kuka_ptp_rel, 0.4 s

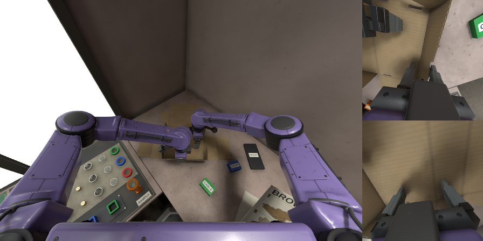R joints 81 18 64 71 -69 -71 -15, 540 -91 15, 0 0 -100, 100 -3 0, 93. L joints 84 17 68 101 -81 -80 19, 411 0 65, 6 0 -100, -100 2 -6, 39. Torso joints 787. Base. Head 0 52. Camera 122 0 736, 62 0 -79, 0 -100 0

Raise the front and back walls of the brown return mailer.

R: PTP_REL {A1 0.04, A2 0.05, A3 -0.02, A4 0.12, A5 -0.03, A6 0.01, A7 0.07}
R: GRIP(94.0)
L: PTP_REL {A1 -0.51, A2 -0.52, A3 0.20, A4 -2.20, A5 2.41, A6 -0.08, A7 -2.38}
L: GRIP(20.2)
